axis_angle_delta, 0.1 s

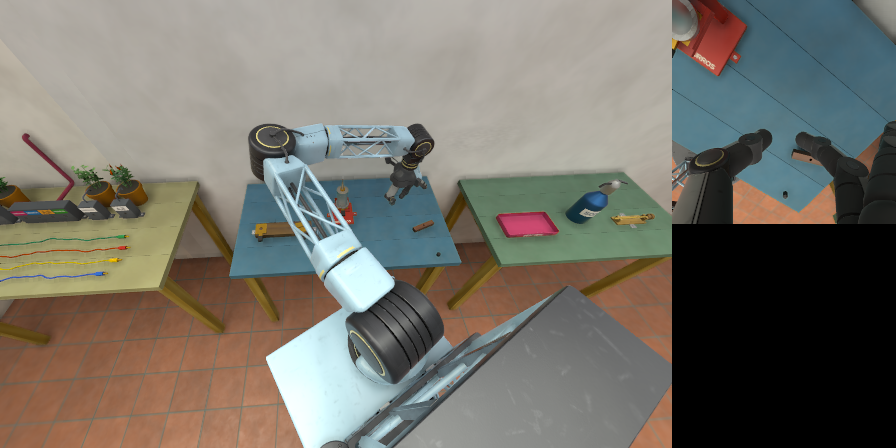R 478 -441 143, 5 1 -100, 9 -100 0, 31, tips 0 -28 176, 30 125 157, 0 26 178, -30 126 156. Camera 3 163 923, 51 -33 -80, -54 -84 0

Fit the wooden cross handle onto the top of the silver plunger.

position: -2.4 -2.1 -1.1; rotation: 0.01 -0.07 1.00 17.6; thumb: 0.0 0.0 0.1; index: 0.0 0.0 0.0; middle: 0.0 0.0 0.0; ring: 0.0 -0.1 0.2
